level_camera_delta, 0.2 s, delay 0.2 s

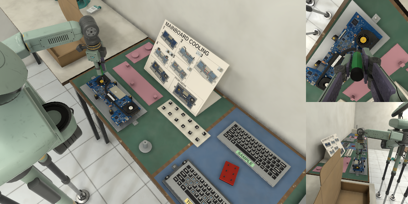R -261 826 798, 0 100 0, 16 0 99, 20. Base. Camera 974, 0 81 59, 100 0 0

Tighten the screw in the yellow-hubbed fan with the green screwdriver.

R500505501500536500480
